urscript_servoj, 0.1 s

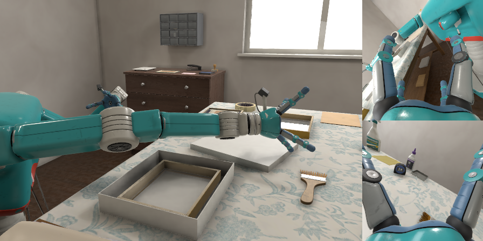R joints 103 42 -116 26 17 -23 -134, 865 -457 132, 93 -36 5, -32 -87 -37, 126, tips 0 -104 100, 104 0 100, 0 104 100, -104 0 100. L joints 44 35 6 98 -47 100 -131, 404 197 60, -42 -90 -7, -91 41 10, 126, tips 0 73 123, 73 0 123, 0 -73 123, -73 0 123. Torso joints 228. Camera 284 -1045 361, 34 90 -28, 94 -35 -1
servoj([1.8061, 0.7276, -2.0199, 0.4586, 0.2925, -0.4077, -2.3343]) # right
rq_move(0) # right
set_thumb([0.000, -0.104, 0.100]) # right
set_index([0.104, 0.000, 0.100]) # right
set_middle([0.000, 0.104, 0.100]) # right
set_ring([-0.104, 0.000, 0.100]) # right
servoj([0.7763, 0.6098, 0.1017, 1.7128, -0.8271, 1.7495, -2.2949]) # left
rq_move(0) # left
set_thumb([0.000, 0.073, 0.123]) # left
set_index([0.073, 0.000, 0.123]) # left
set_middle([0.000, -0.073, 0.123]) # left
set_ring([-0.073, 0.000, 0.123]) # left
set_torso([0.228])

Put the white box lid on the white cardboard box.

servoj([1.7715, 0.6961, -2.0133, 0.3908, 0.2736, -0.3780, -2.3132]) # right
set_thumb([0.000, -0.105, 0.099]) # right
set_index([0.105, 0.000, 0.099]) # right
set_middle([0.000, 0.106, 0.099]) # right
set_ring([-0.105, 0.000, 0.099]) # right
